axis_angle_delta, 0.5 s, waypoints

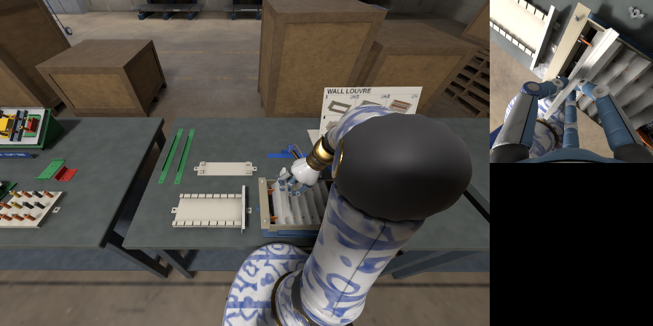R 377 7 1000, 1 39 -92, 0 -92 -39, 1, tips 0 -13 146, 4 3 146, -7 3 146. Base. Head 0 49. Camera 18 151 1546, 66 0 -75, 0 -100 0

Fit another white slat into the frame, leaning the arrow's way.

position: 0.4 -18.4 -0.7; rotation: 1.00 -0.02 0.05 11.5; gripper: 0.1; thumb: 0.0 1.2 -0.6; index: -1.7 -1.0 -1.2; middle: 1.6 -0.8 -1.1
base: 0.0 0.0 0.0
